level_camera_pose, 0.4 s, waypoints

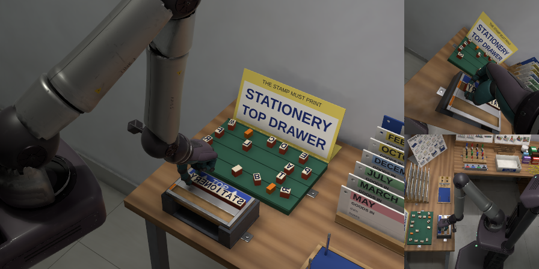R -46 1023 992, 0 100 0, 62 0 79, 10, tips 15 28 124, 16 62 126, 7 45 63, -10 43 56, -22 42 51. Base. Camera 1087, -2 67 74, 100 3 0
R488756498500600500562500579010t500500500i500500500m500500500r500500500l500500500 B500500500

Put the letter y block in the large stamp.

R488756498500600500562500579017t500496500i500505500m500500502r500500501l500499502
